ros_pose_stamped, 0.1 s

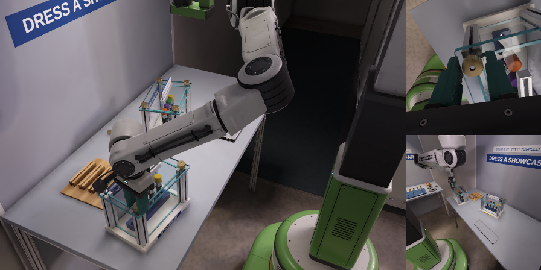R 450 465 185, 0 0 -100, 98 -22 0, 32. Base. Camera 37 965 906, 32 -72 -61, -91 -42 1
pose: {position: {x: 0.4501, y: 0.4653, z: 0.1854}, orientation: {x: -0.782, y: -0.624, z: -0.001, w: 0.000}}
gripper: {position: 0.0323}
base: {forward: 0.0000, left: 0.0000, turn_left: 0.000}

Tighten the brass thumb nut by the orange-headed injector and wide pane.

pose: {position: {x: 0.4506, y: 0.4653, z: 0.1854}, orientation: {x: -0.591, y: -0.807, z: -0.001, w: 0.000}}
base: {forward: 0.0001, left: 0.0000, turn_left: 0.000}
